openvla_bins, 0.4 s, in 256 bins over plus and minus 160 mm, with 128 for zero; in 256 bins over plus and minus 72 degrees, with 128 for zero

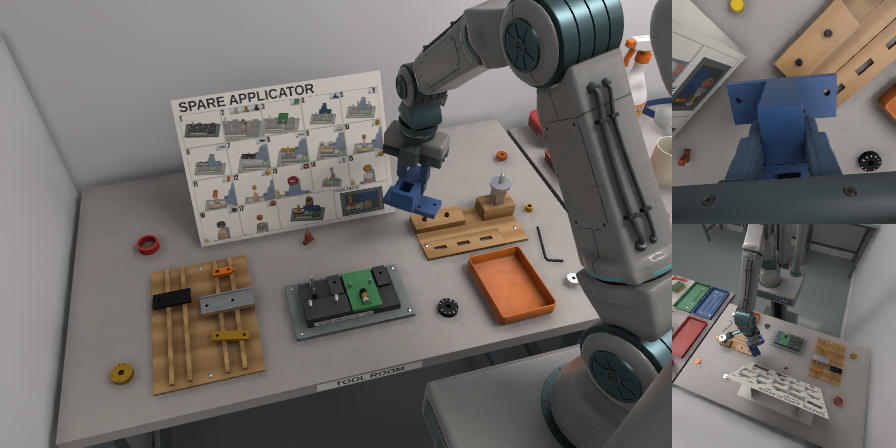R 147 -78 1089, 2 69 72, 90 31 -32, 30. Base. Camera 1677, -2 -69 -72

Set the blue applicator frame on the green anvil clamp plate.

86 172 86 127 105 104 46 128 128 128
